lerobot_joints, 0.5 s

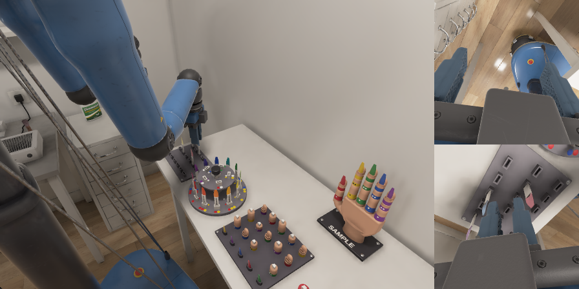R joints -35 11 88 0 -99 97, 426 26 117, 0 -1 -100, -88 -48 1, 18. L joints 30 11 98 0 -109 -25, 444 425 173, 0 0 -100, 9 -100 0, 94. Torso joints 814. Base. Camera -40 -596 634, 55 60 -58, 71 -70 -5
{"right_j1.pos": -35.1, "right_j2.pos": 10.7, "right_j3.pos": 88.1, "right_j4.pos": -0.2, "right_j5.pos": -99.1, "right_j6.pos": 96.6, "right_grip.pos": 19, "left_j1.pos": 29.9, "left_j2.pos": 11.2, "left_j3.pos": 97.6, "left_j4.pos": -0.1, "left_j5.pos": -108.7, "left_j6.pos": -25.0, "left_grip.pos": 100, "t1.pos": 813.9, "forward.pos": 0.0, "left.pos": 0.0, "turn_left.pos": 0.0}

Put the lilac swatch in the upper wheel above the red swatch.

{"right_j1.pos": -40.1, "right_j2.pos": 25.0, "right_j3.pos": 67.0, "right_j4.pos": 0.0, "right_j5.pos": -92.3, "right_j6.pos": 143.9, "right_grip.pos": 19, "left_j1.pos": 29.9, "left_j2.pos": 11.1, "left_j3.pos": 97.7, "left_j4.pos": -0.1, "left_j5.pos": -108.8, "left_j6.pos": -25.0, "left_grip.pos": 100, "t1.pos": 813.9, "forward.pos": -0.1, "left.pos": 0.0, "turn_left.pos": 0.0}
